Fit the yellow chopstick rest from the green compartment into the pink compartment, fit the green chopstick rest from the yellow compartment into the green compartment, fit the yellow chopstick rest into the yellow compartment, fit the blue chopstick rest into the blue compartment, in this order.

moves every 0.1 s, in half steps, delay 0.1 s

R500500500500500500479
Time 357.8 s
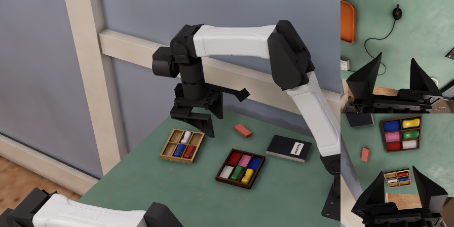C537 R504724529501600499456500410075 L439726396501600500456500410075

R504508491500502500500
R513522474501504502500
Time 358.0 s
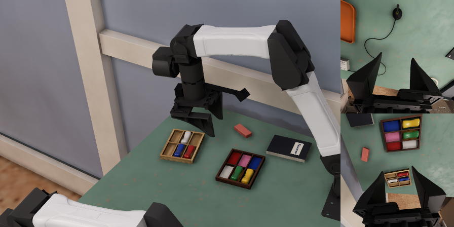C537 R504724529501600499456500410060 L439726396501600500456500410075

R527530460501506504500
R537528446501506504500
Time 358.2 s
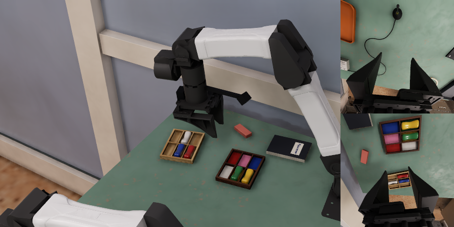C537 R506727527501600499454500411054 L439726396501600500456500410075

R544526441502508507500
R547526440500508506500
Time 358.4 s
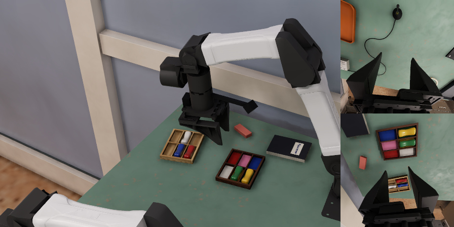C537 R509729522500600499453499412054 L439726396501600500456500410075

R552534441500508506500
R554540444500508506500
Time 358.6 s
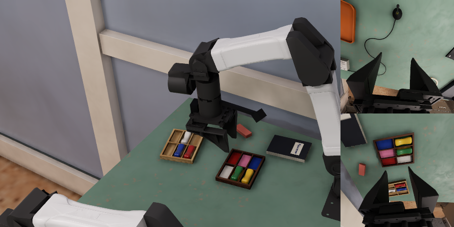C537 R513731517498600500451499413054 L439726396501600500456500410075

R550546449
R542548457501506504500
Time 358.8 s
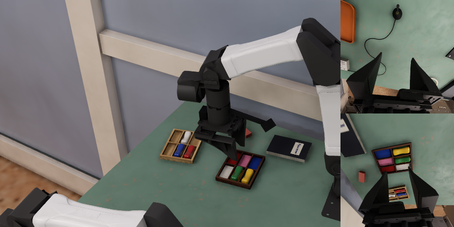C537 R518735513496600500449498414054 L439726396501600500456500410075

R526544472
R515534483
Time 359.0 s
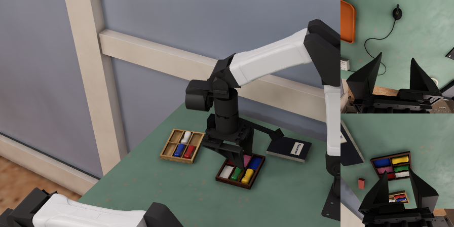C537 R521739509495600500447498415054 L439726396501600500456500410075

R506522491
R503510495499500502500
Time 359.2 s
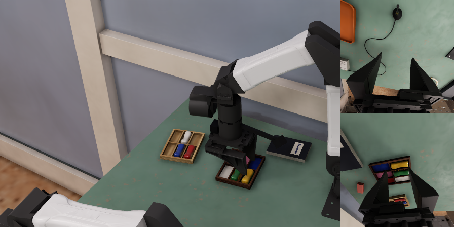C537 R522741508495600500447498415054 L439726396501600500456500410075

hold
hold
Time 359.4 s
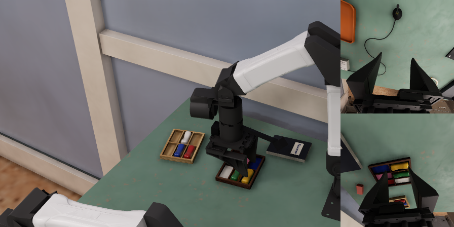C537 R523743508495600500447497415054 L439726396501600500456500410075

R499502498
R497506495
R498512493497498503500
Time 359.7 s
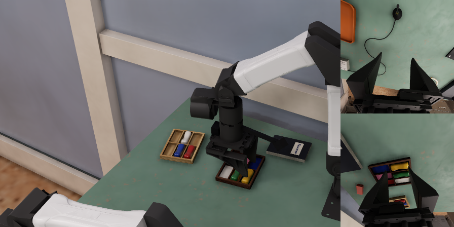C537 R523743508495600500447497415054 L439726396501600500456500410075

R496516491
R499518489495498503500
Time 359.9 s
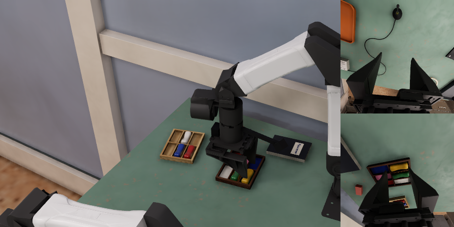C537 R522744507494600499447496415054 L439726396501600500456500410075

R498512493
hold
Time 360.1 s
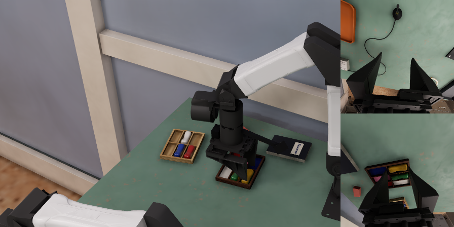C537 R522745507493600498447495415054 L439726396501600500456500410075

hold
hold
R501508498498496499500
